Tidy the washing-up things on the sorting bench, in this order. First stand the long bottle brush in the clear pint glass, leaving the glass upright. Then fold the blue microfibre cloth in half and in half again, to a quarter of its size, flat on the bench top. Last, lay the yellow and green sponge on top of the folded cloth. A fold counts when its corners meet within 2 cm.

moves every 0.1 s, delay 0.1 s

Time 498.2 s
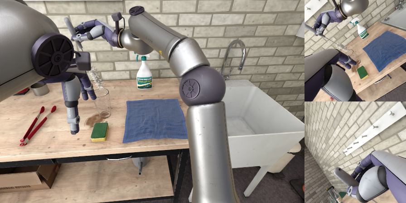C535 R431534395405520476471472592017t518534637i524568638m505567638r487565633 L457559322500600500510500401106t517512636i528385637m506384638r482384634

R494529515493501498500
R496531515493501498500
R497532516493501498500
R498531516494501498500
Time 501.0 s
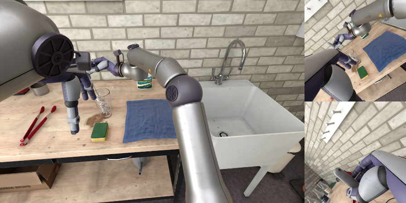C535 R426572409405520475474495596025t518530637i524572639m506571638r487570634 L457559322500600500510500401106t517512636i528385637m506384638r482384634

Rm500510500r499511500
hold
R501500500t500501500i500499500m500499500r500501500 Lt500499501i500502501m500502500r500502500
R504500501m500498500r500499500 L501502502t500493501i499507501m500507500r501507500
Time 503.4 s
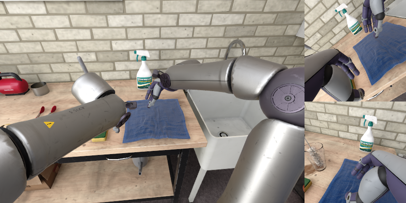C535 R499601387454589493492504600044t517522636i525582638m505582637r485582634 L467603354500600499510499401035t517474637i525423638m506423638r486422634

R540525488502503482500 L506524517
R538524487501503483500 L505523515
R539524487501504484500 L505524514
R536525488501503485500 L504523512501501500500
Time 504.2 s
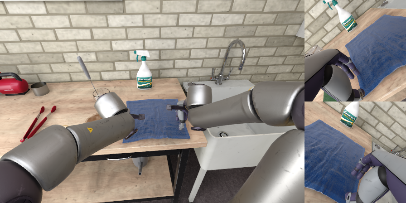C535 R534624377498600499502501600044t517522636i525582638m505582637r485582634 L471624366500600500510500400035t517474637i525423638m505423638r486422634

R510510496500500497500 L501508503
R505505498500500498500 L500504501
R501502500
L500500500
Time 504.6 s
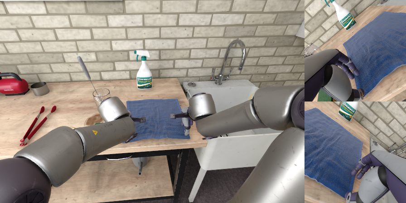C535 R539629375503600500504500600044t517522636i525582638m506582637r485582634 L472628367500600500510500400035t517474637i525423638m506423638r486422634

hold
R500500500i500499500m500499500r500498500
R500502500t500504500i500496500m500496500r500496500 L500502501
R501506499i500496500 L499506501
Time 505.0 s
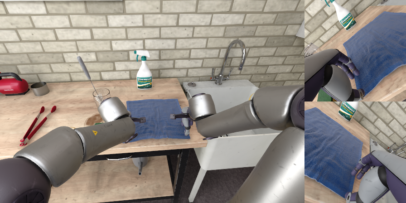C535 R539629375504600500504500600043t517522636i525581638m506581637r486581634 L472628367500600500510500400035t517474637i525423638m505423638r486422634

R501511499t500500501i500499500m500500501 L497511501
R501514499t500504500i500498500m500499500r500499500 L497514502
R501514499t499500500i500499500 L498514502
R501512499t500504500i500498500 L499513500
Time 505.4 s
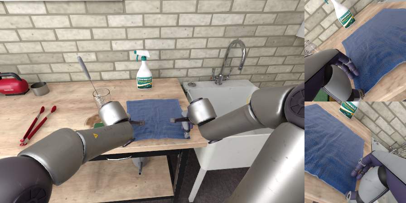C535 R539634374504600500504500600037t517525637i525578638m506579638r486578634 L471633368500600500510500400035t517474637i525423638m506423638r486422634

R500509500t501509498i500495499m500496499 L499510500
R500506500t500500501i500500501m500499500 L500506501
R500504500t500498500i500501500 L500504500m500499500
Rt499494501m500501501
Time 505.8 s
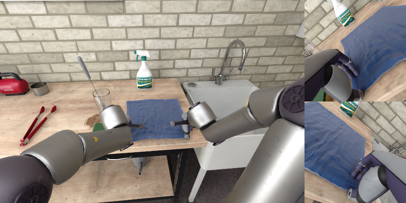C535 R540637374504600501504499600030t517530636i525575638m506576637r486578634 L471635368500600500510500400034t516475637i525424638m506424637r486422634

hold
Rt500495501i500503501m500502501 Lm500498501
Rt500499501i500501501m500500501r500499500 Lt500499501i500500501m500500501r500502500
Rt500504501i500497501m500496501r500495500 Lt500495500i500504500m500503500r500505500
R500503499t500505500i500496500 Lm500504500r500505500
Rt500506500i500495500m500495500r500495500 Lt500494500i499506500m500504500r500505500
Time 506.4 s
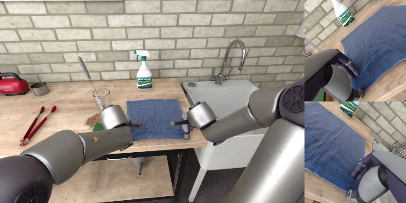C535 R540636375504600501504499600031t517528638i525575638m506575638r486575634 L471635368500600500510500400032t516473637i525425638m505425637r486425634

Rt500507500i499494500m500494500r500495500 Lt500495500m500504500r500505500
Rt500506500r500495500 Lt500495500i500505500m500504501r500505500
Rt500506500i499494500m500495500r500495500 Lt500495500i499506500m500504501r500505500
Rt500506500i499494500m500495500r500495500 Lt500494500i499506500m500504501r500505500
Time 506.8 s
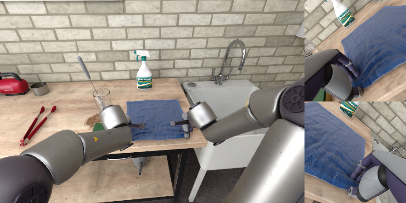C535 R540636374504600501504499600017t516535637i524569638m505569638r487569634 L470635368500600500510500400022t516468637i524430638m505430638r487431634

Rt500506500i499494500m500495500r500495500 Lt500494500i499506500m500505500r500505500
Rt500506500i499493500m500495500r500495500 Lt500494500i499506500m500505500r500505500
Rt500507499i499493499m500495500r500495500 Lt500494500i499507500m500505500r500505500
R499504499t500507499i500498499m500494500r500495500 Lt501494499i499507499m500505500r500505500
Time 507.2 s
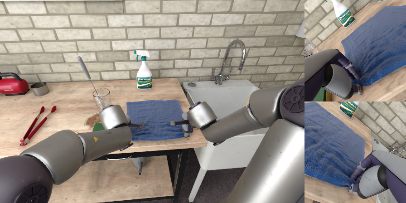C535 R540636375504600501504499600008t516540638i524565639m505563638r487563634 L470635368500600500510500400010t516462637i523437639m505436638r487437634

Rt501508499m500494500r500495500 Lt501493499i499508499m500505500r500505500
Rt501502499m500494499r500495500 Lt501497499i500503499m500505500r500505500
Rt502511496i499492498m500496498r500495500 Lt500497499m500505500r500506500
Rt503521492i499486496m500493496 Lm500505500
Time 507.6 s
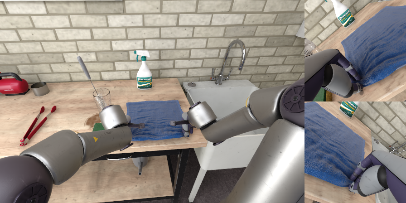C535 R540636375504600501504499600004t516542638i524563638m505560639r488557634 L470635368500600500510500400004t516462638i523440639m505441638r488444634

Rt504530487i498481493m500491495 Lm500506499
Lt501493498i500504499m500502499
L500504499t502483495i499510497m500504498
R499501499 L500502499t503474490i499515494m500506496
R499497499 L500498499t503470488i499517493m500508496
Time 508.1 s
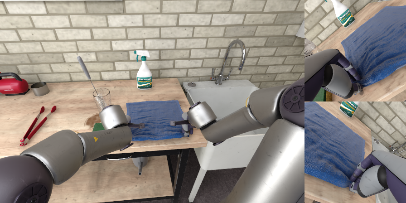C535 R540636375504600501504499600001t515543637i523561638m505560638r488554634 L470635368500600500510500400003t516461637i523441638m505443638r488447634

R500491499 L500491499
R500485500 L500485500
R500485500 L500485500
R500490500 L500490500
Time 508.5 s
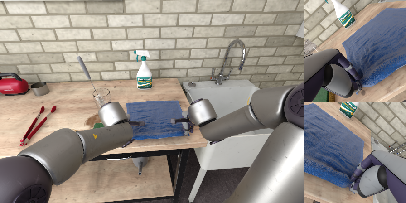C535 R540633374503600500504500600001t515543637i523560638m506561638r488554634 L470632368500600500510500400000t517459637i523441638m506443638r488447634

R500495500 L500494500
R500498500
hold
hold
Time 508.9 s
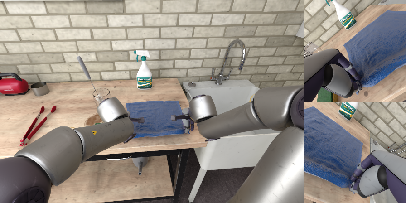C535 R540630374503600500504500600001t515543637i523560638m506561638r488554634 L470629368500600500510500400000t517459637i523441638m506443638r488447634

hold
R501501495497501500500 L500501495499500500500
R501502489494501500500 L500501488498500500500
R501503481491500501500 L501502479497500500500
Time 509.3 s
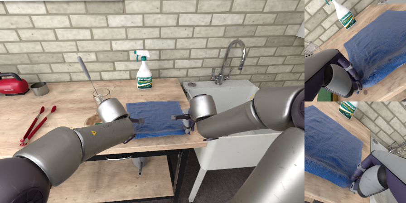C535 R540630373503600497504503600001t515543637i523560638m505561638r488554634 L470629366500600499510499400000t517459637i523441638m506443638r488447634

R502505474487500501500 L502504472496500500500
R502505470485501501500 L502504469495500499500m500509496
R501505469485501500500 L502504469495500499500
R501504476488500500500 L501503476496500500500
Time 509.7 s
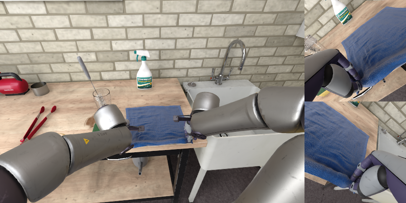C535 R541632360502598479505521598001t515543637i523560638m505561638r488554634 L472631354501600493510493401000t517459637i523442638m505444638r488447634

R501503486492500500500 L500502485497500500500i499517493m500509495
R500502494496500500500 L500501493t503471488
R500500498 L501501498499500500500
hold
